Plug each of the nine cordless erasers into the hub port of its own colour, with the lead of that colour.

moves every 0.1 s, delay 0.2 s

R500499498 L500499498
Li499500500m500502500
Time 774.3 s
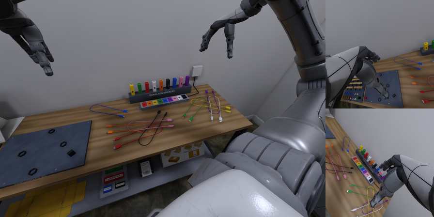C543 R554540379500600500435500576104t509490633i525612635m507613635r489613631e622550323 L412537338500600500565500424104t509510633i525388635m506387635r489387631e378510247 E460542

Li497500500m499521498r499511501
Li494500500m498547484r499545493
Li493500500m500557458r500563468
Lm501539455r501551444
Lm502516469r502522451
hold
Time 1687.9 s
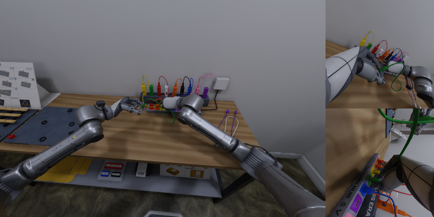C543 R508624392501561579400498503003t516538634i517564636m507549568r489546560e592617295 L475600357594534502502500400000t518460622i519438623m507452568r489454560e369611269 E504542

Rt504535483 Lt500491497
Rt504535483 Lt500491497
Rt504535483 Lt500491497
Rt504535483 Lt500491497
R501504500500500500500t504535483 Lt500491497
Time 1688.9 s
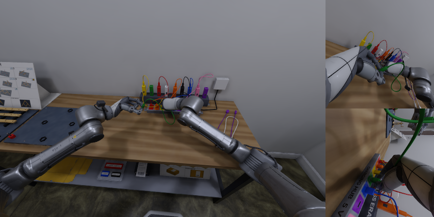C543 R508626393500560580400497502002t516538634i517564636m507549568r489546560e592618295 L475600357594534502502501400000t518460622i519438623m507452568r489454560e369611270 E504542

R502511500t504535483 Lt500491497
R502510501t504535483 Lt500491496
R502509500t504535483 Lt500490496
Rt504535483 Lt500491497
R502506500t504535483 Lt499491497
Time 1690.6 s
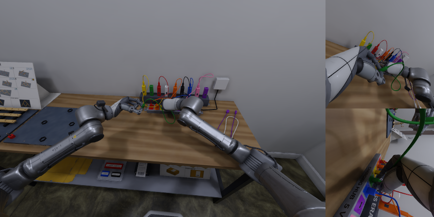C543 R508626392501561579400498503006t516535633i517567635m507547575r489543567e592618294 L475600357594534502502500400000t518460622i519438623m507452568r489454560e369611269 E504542

R504487488i499501500m500500501r500501504 L501493500t499491496
R506480482m500500501r500501500 L501492500t499491496
R509470472t500501500i500499500r500500498 L501491500t499491497
R512462465 L501491499t499491497
R512457460 L501491499t499491497
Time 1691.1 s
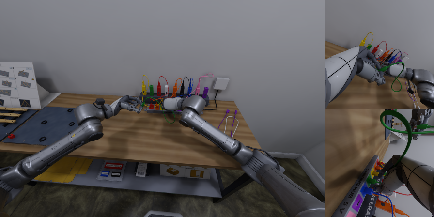C543 R509620386501561579400498503015t515528634i516572635m507547580r489544573e595618292 L474597357594534502502500400000t518460622i519438623m507452568r489454560e369609270 E504542

R510458458r500500499 L501492500t499491497e498492506
R507459456500500501500 L501492501t499491497
R503460455499498502500e508492502 L501492500t499491497
R497462455499496504500 L501492500t499491496
R493464457499495505500 L501493500t499491496
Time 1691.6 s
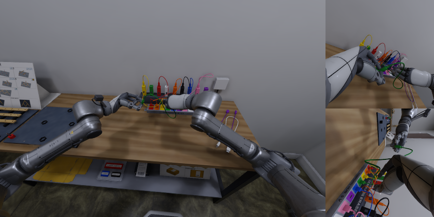C543 R514598363499561580400496502014t515530634i517572635m507547580r489543571e603614292 L475593358594534502502500400000t518460622i519438623m507452568r489454560e368607273 E504542

R492474469499496504500 Lt499491497
R493485482499497503500 Lt499491497
R494492490500497503500 Lt499491497
R495493491500497503500 L500499499t499491497
R493491491500497502500e484510501 Lt499491497
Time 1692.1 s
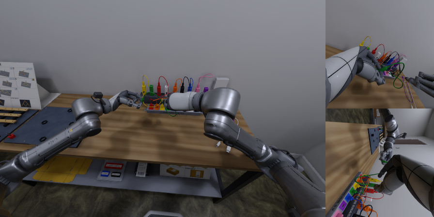C543 R510586349490561579401489495014t515530634i517572635m507547580r489543571e603612294 L475592358594534502502500400000t518460622i519438623m507452568r489454560e368606274 E504542

R492490491501498502500e449534496 L501498498t499491497
R493491492501498502500e415552487 Lt499491496
R494490492501499502500e386551481 Lt499491496
R495492491500499502500e367536475 L500498499t499491497
R485493489498496504500e396516480 Lt499491497
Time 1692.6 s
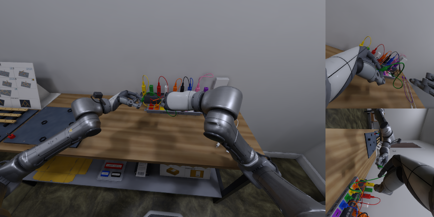C543 R507583346484560579401486491014t515530634i517572635m507547580r489543571e574629290 L475591358594534502502500400000t518460622i519438623m507452568r489454560e368606274 E504542

R467489487498491508500e456501495 Lt499491497
R456489497499489511500e506496507 Lt499491497
R453498512499489512500e526496510 Lt499491497
R459506522499491509500e530494510 Lt499491496i502510494
R469511523500494505500e530493511 Lt499491496
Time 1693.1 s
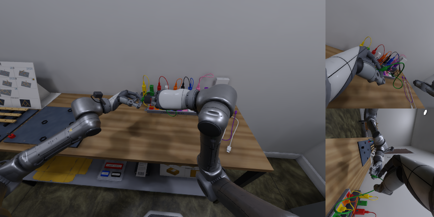C543 R492578343467558574406473479014t515530634i517572635m507547580r489543571e553631287 L475591358594534502502500400000t518460622i519438623m507452568r489454560e368606274 E504542

R480513520e528492510 Lt499491497i502510495
R487512517501499502500e524493509 L501499499t499490497
R492510514e519494507 Lt499490497
R495508510e514495505 Lt498490496
R497505506e509496503 Lt498490496
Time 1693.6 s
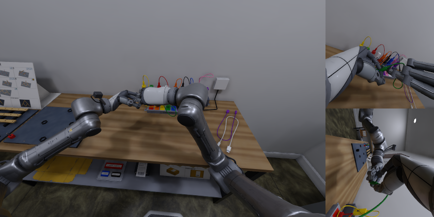C543 R478584353458556571410467473014t515530634i517572635m507547580r489543571e565628292 L475591358594534502502500400000t518460622i519438623m507452568r489454560e368606274 E504542

Lt498490496
R501500500 Lt498490496
Lt498490496
Rt500501500 Lt498490497
R501499500502501502500t501504500i500497500e504501498 Lt498490497
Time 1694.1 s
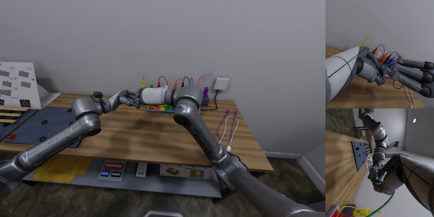C543 R477586356458556571410467472014t515530634i517572635m507547580r489543571e567627293 L475591358594534502502500400000t518460622i519438623m507452568r489454560e368606274 E504542

R501498501506503505500t501505500i500496500e510503495 Lt498490496
R501498501507503505500t501505500i500495500 Lt498490496
Rt501505500i500495500 Lt498490496
Rt501504500i500495500 Lt498490496
Rt500504500i500495500 Lt498490496
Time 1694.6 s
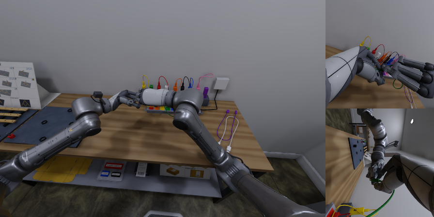C543 R477585357457549576411464473005t516536634i517567636m507547580r489543571e570628291 L475591358594534502502500400000t518460622i519438623m507452568r489454560e368606274 E504542

Rt501504500i501495500 Lt498490496
Rt500501500i500499500 Lt498490497
Rt501509497i502491497m500500498r500500499 Lt498490497
Rt502518493i503483493m500500496r500500497 Lt498490496
Rt503523490i504478490r500500497 Lt498490496i501509495
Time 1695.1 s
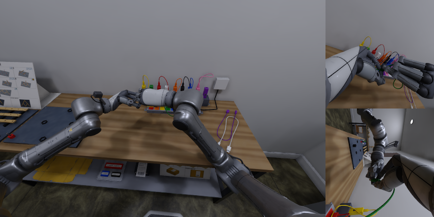C543 R477585357457549576411464473000t517539634i518562636m507547579r489543571e570628291 L475591358594534502502500400000t518460622i519438623m507452568r489454560e368606274 E504542

Rt502523491i503478490m500500497r500500497 Lt498490496
Rt502522491m500500497r500500497 Lt499490496
Rt502521492i495479491m500500497r500500497 Lt499489496i502509496
Rt502520492i489484493m500500497r500500497 Lt499487495i501505499
Rt502520492i491482492m500500497r500501497 Lt501489496
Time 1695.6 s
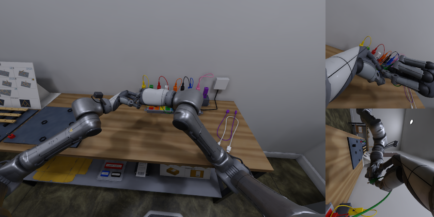C543 R477584357457548576411464473000t517541633i530559635m507547574r489544566e570628291 L475592358594534502502500400000t518459622i520445619m507452568r489454560e368606274 E504542

Rt502523491i498479490m500500497r500501497 Lt501492498i500501501
Rt503524491m500500497r500501497 Lt500494498i499500501m500500501r500500501
Rt503524491m500500497r500501498 Lt500496499i499499502m500501503r500501502
Rt502523491i492482492m500501498 Lt501494498i500500501m500501504r500501503
Rt502523491i490484493r500502499 Lt501492497i500501500
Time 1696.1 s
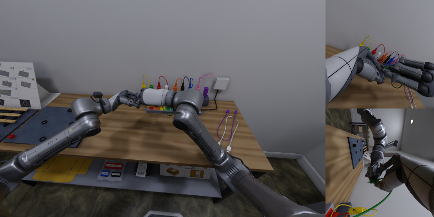C543 R477584357457548577411464473000t517540634i530557634m507547569r489545561e570628291 L475592358594534502502500400000t518458623i520445621m507452569r489454561e368606273 E504542

Rt503523491i496481491m500501499 Lt501493497
Rt503525491i504480491 Lt501495498i500501501
Rt503525491 Lm500500501r500501501
Rt503525491 Lm500500502r500501502
Rt503526490
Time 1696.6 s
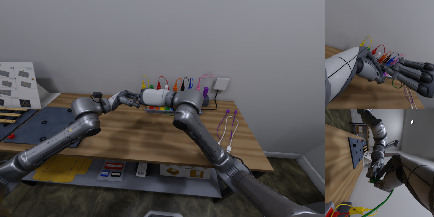C543 R477585357458549576410464473000t516537635i519559635m507549568r489547560e570628291 L474591358594534502502500400000t518457622i520445621m507453572r489455564e368606274 E504542

Rt503526490
Rt503526490
Rt503526490
Rt503526490
Rt503526490
Rt503526490 L500498499t500497499i499498501m500500501r500500501
Rt503526490 L496496499t499505500i498491502m500500502r500501503
Rt503525491 L488494499t498512500i498485503m500500502r500501505
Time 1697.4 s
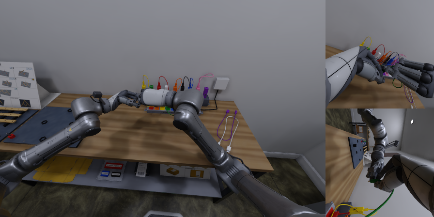C543 R477585357458549576410464473000t516537635i519559635m507549568r489547560e570628291 L474591358594534502502500400000t518457622i520444621m507453574r489456566e367605273 E504542

Rt503524491 L480491499t498513500i498486502m500500502r500501505
R503496502499500499500t502517495i502486495e510490509 L476489500i499492500m500500502r500500503
R506492507498501497500t501511497i501491497e519479519 L476488501m500500505
R507491520497503495500t501511497e517471527 L483491502
R505493533497503493500t501511497i501489496e507470530
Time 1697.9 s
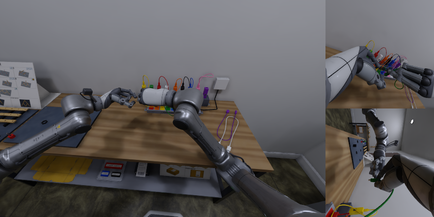C543 R478584359460551576409466474000t516538635i518560636m507549568r489547560e573625294 L463587359594534502502500400014t516471622i518428623m507453579r489457572e360595269 E504542

R503496541496503492500t501511497e499469529
R501498543496503492500t501513496i502488495e495470526
R500499543497504493500t501516495i502486494e493471524
R500501542497504493500t502518493i503484493e491473522
R500502542497503493500t502521492i503482492e489473520
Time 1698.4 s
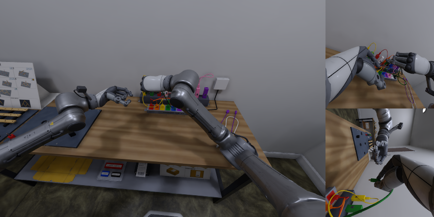C543 R479583378470560574405476481000t516538635i518560635m507549568r489547560e574610308 L462587359594534502502500400014t516471622i518428623m507453580r489457572e358592268 E504542

R500503542498503493500t502522492i504479491
R499505542498503493500t502523491i504478490
R498507542497503494500t503524491i504479491
R499509541497503494500t503524491
R499511540498503493500t503524491
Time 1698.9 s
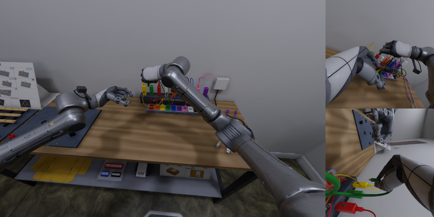C543 R479586401482567572402487487000t517539634i517560635m507549568r489547560e568595317 L462586359594534502502500400014t516471622i518428623m507453580r489457572e358592268 E504542

R499512534498503494500t503524491e486469514
R499512527498502495500t503523491e489472511
R502511519499502497500t503523491
R501510511t503523491
R501506505t503523491i504479491
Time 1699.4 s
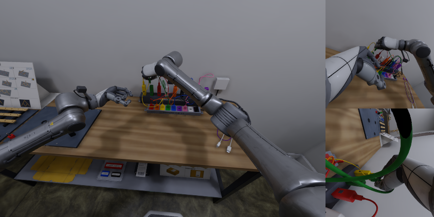C543 R479593418492572569400496492000t517539634i518560635m507549568r489547560e561582323 L463586359594534502502500400014t516471622i518428623m507453580r489457572e358592268 E504542

Rt501516495i502486495
Rt501511497i502490497
Rt501511497
Rt501512496
R502500500t501512496
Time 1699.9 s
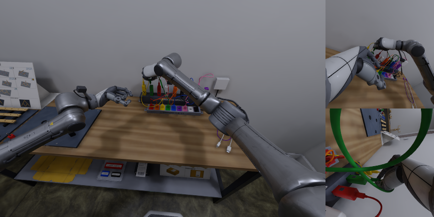C543 R479594419492571569400496492000t517539635i518561636m507549568r489547560e560582323 L463586359594534502502500400014t516471622i518428623m507453580r489457572e358592268 E504542

R504502501
R504503501
R503503500
R501502499
R501502498
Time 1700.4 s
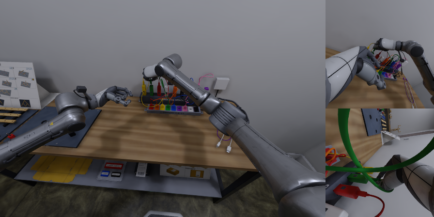C543 R480596420492571569400496492000t517539634i518561636m507549568r489547560e560583323 L462586359594534502502500400014t516471622i518428623m507453580r489457572e358592268 E504542

R501502498
R501502499
R501503499
R501504499
R501504499t501513496i501487495
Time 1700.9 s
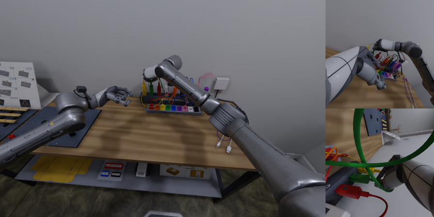C543 R480597420492571570400496492000t517540634i518561636m507549568r489547560e560583323 L462586359594534502502500400014t516471622i518428623m507453580r489457572e358592268 E504542

Rt501516495i502484494
Rt502518494i503482493
Rt502520493i503480492
Rt502523491i504478490
Rt502524491i504477490
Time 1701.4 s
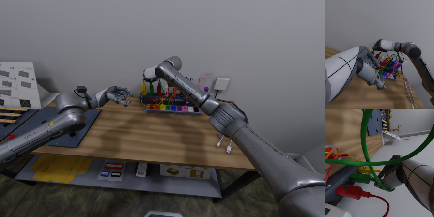C543 R480598420492571570400496492000t517540634i517561636m507549568r489547560e560584323 L462586359594534502502500400014t516471622i518428623m507453580r489457572e358592268 E504542

Rt503524490i505476489
R502503498t504531486i503469485
R503505498t504532485i504469484
R503506498t504532485
R503508499t504532485
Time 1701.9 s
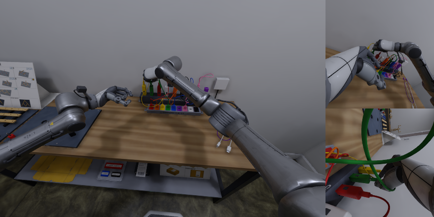C543 R480598420492571570400496492000t517541634i517561636m507549567r489547560e561584323 L463586359594534502502500400014t516471622i518428623m507453580r489457572e358592268 E504542

R503509500t504532485
R503510500t504532485
R503511500t504532485i507468484
R502510500t504532485 L501499500
R501507498t502525487i505474486
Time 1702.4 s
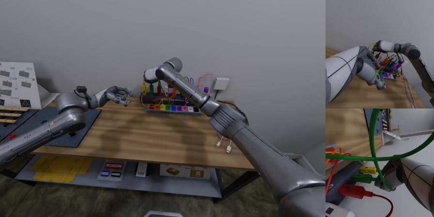C543 R481601421492571570400496492000t518547632i518555634m507549567r489547560e561585322 L462586359594534502502500400014t516471622i518428623m507453580r489457572e358592268 E504542

Rt502525488
R501501497t502525488
R500499497t502525488
Rt502525487
R500499496t503525487
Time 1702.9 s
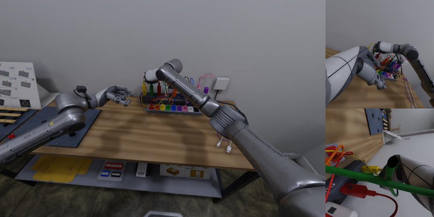C543 R481601420492571570400496492000t518547632i518555634m507549567r489547560e561585322 L462586359594534502502500400014t516471622i518428623m507453580r489457572e358592268 E504542

Rt503525487
Rt503525487
Rt503525487
Rt502520491i504479489m500500502r500499501
R499499495t499503498i501496497m500499505r500498505
Rt497487501i498512501m500500507r500496508
Rt497483502i498515502m500499507r500499507
Rt497484502i498515502m500500506r500499508
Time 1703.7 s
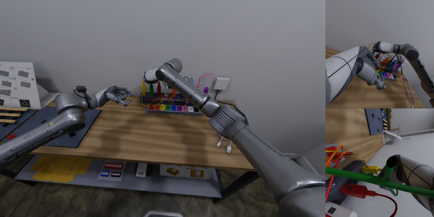C543 R480601420492571569400496492000t517540633i518562634m507548573r489543567e561585322 L462586359594534502502500400014t516471622i518428623m507453580r489457572e358592268 E504542

Rt499492501i499508501m500500503r500500507
Rt500498500i500502500m500500503
hold
hold
Rm500499502r500500499
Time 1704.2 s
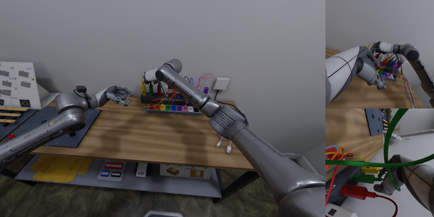C543 R480601420492571569400496492014t515529634i517572636m507548579r489543574e561586322 L462586359594534502502500400014t516471622i518428623m507453580r489457572e358592268 E504542

hold
Rm500500501
Rr500500499
Rr500500499
Rr500500498
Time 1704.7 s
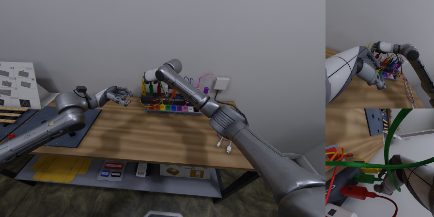C543 R480601420492571569400496492014t515529634i517572636m507547580r489543572e561586322 L462586359594534502502500400014t516471622i518428623m507453580r489457572e358592268 E504542

R501498498r500500499
R501497497
R501496496
R501494494
R502488488
R503482483498500499500
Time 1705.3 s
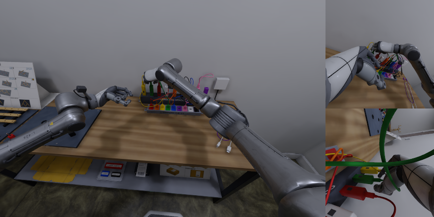C543 R480600418492571569400496492014t515529634i517572636m507547580r489543571e562586322 L462586359594534502502500400014t516471622i518428623m507453580r489457572e358592268 E504542

R502476478492500499500
R501472476485500499500
R500472478482500498500
R500474480482500498500
R499478483484500498500
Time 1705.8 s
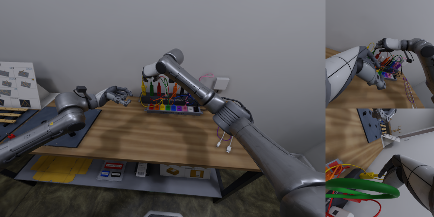C543 R481589408493582557400497493014t515529634i517572636m507547580r489543571e563579324 L462586359594534502502500400014t516471622i518428623m507453580r489457572e358592268 E504542

R499482486487500499500
R499487489490500499500
R500490492493500499500
R500494495
hold
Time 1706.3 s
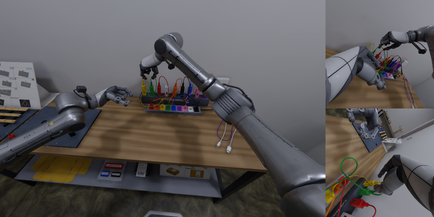C543 R480581401496592538400498493014t515529634i517572636m507547580r489543571e560569327 L462586359594534502502500400014t516471622i518428623m507453580r489457572e358592268 E504542

R501499498
hold
hold
hold
hold
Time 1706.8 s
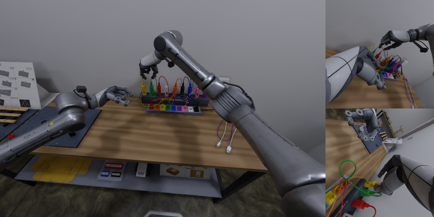C543 R480581401496592538400498493014t515529634i517572636m507547580r489543571e560569327 L462586359594534502502500400014t516471622i518428623m507453580r489457572e358592268 E504542

Re504491502
Re512481503
Re517473503
Re515470503
Re513469502
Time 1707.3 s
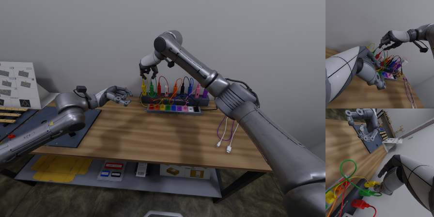C543 R480581401496592538400499493014t515529634i517572636m507547580r489543571e564563327 L463586359594534502502500400014t516471622i518428623m507453580r489457572e358592268 E504542

Re508476501
hold
hold
hold
R510496488501498501500t500499500i500501500 Lt500497500i500502500
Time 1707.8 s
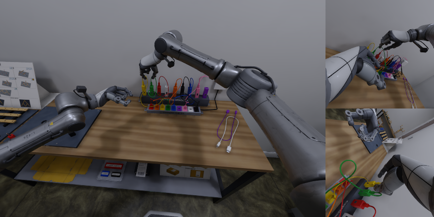C543 R480581401496592538400499493014t515529634i517572636m507547580r489543571e569553328 L462586359594534502502500400014t516471622i518428623m507453580r489457572e358592268 E504542

R520492477503497501500 Lt501495500i501505500
R533490467506495501500
R540489461507494502500 Lt500496499i500503499m500500499r500500499
R545491459507493502500 Lt500499500i500501500m499500500r500500499
R547492461507493502500 Lr499500500
